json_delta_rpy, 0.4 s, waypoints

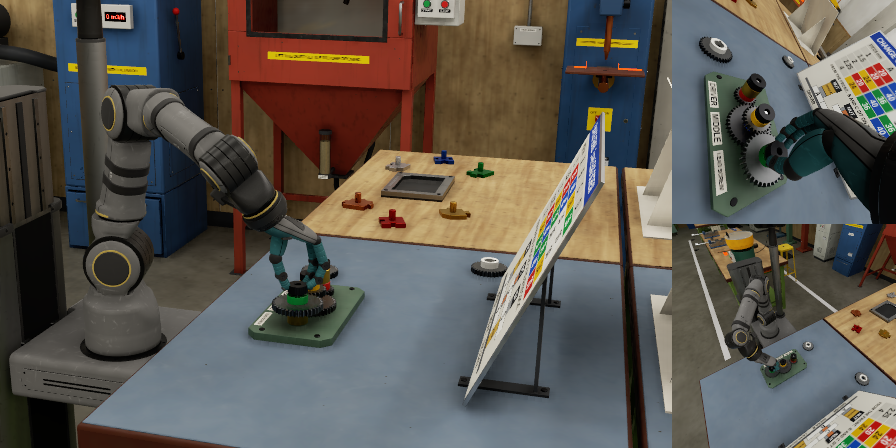R 423 -138 76, -1 -1 -100, 78 63 -2, 21, tips 14 24 104, 19 58 105, 5 58 104. Base. Camera 818 -1370 558, -25 92 -29, 96 27 1

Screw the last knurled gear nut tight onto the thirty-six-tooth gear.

{"arm": {"position": {"x": 0.2, "y": 0.7, "z": -2.0}, "rotation": {"roll": 1.2, "pitch": -0.5, "yaw": -59.9}, "grip": 0.08, "thumb": {"thumb_x": -0.3, "thumb_y": 18.3, "thumb_z": -6.1}, "index": {"index_x": -0.6, "index_y": -9.0, "index_z": -2.0}, "middle": {"middle_x": -0.4, "middle_y": -9.0, "middle_z": -2.9}}, "base": {"forward": 0.2, "left": -0.2, "turn_left": 0.0}}
